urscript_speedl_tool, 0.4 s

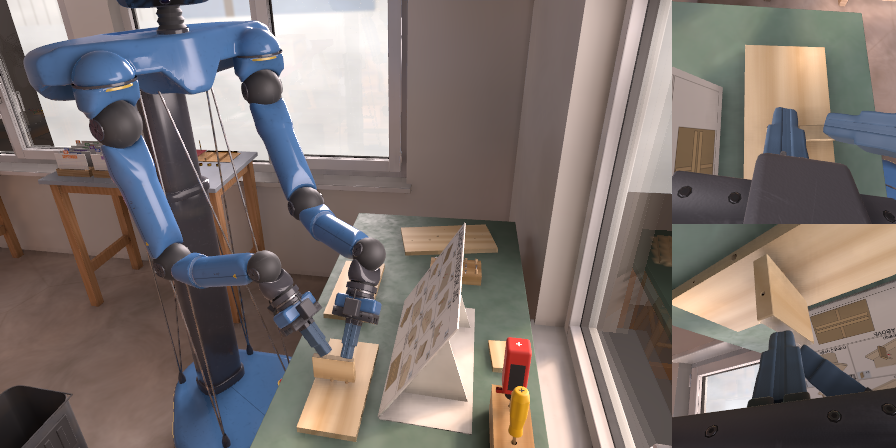R -71 742 846, 55 74 -38, 57 1 82, 0. L -18 742 831, -27 74 -61, -91 1 41, 0. Base. Camera 1648, -3 46 89, 100 6 0

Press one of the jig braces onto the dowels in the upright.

speedl(in_tool([0.017, 0.000, 0.020, -0.01, -0.01, 0.01]), a=5) # right
rq_move(255) # right
speedl(in_tool([-0.019, 0.000, 0.017, -0.02, 0.00, -0.02]), a=5) # left
rq_move(255) # left
set_base([0.000, 0.000, 0.000])
